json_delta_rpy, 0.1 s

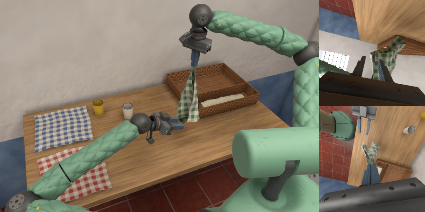R 660 -168 454, 0 0 -100, 91 41 0, 1. L 587 -65 206, 0 -92 -38, 100 0 0, 36. Base. Camera -130 466 1019, 67 -40 -63, -48 -87 4

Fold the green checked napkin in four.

{"right": {"grip": 0.02}, "left": {"position": {"x": -0.1, "y": -9.8, "z": -2.8}, "rotation": {"roll": -1.2, "pitch": 0.0, "yaw": -0.1}}}
